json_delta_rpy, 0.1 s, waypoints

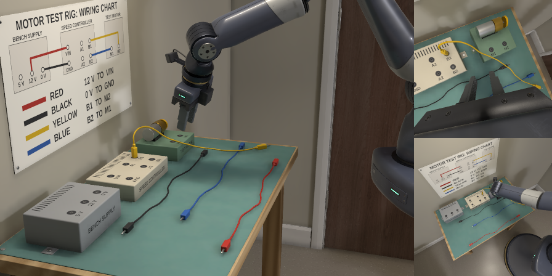R 627 -124 124, 16 -37 -92, -56 -80 22, 31. Base. Camera 730 1176 524, -11 -94 -32, -99 12 -1

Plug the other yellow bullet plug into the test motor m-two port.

{"arm": {"position": {"x": -67.2, "y": -34.7, "z": -1.7}, "rotation": {"roll": 9.0, "pitch": 18.4, "yaw": 13.5}}, "base": {"forward": 0.0, "left": 0.3, "turn_left": 0.0}}
